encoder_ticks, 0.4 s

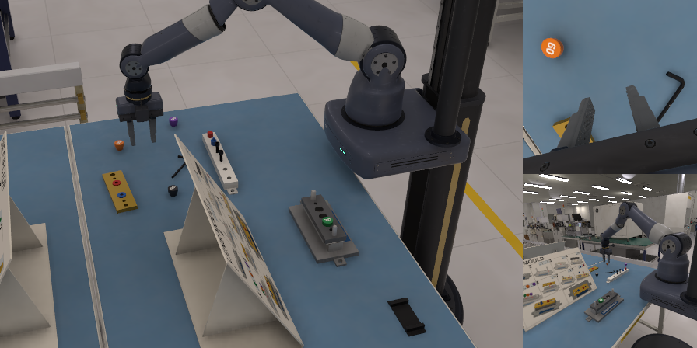R joints 13 65 54 0 62 -104, 643 -136 868, 0 0 -100, -100 -1 0, 42. Torso joints 543. Base. Camera 830 1494 1910, -24 -78 -58, -96 29 1
2197,2787,2658,2045,2748,869,42,543,0,0,2048

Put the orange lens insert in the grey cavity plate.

2247,2937,2364,2045,2892,813,42,543,0,0,2048
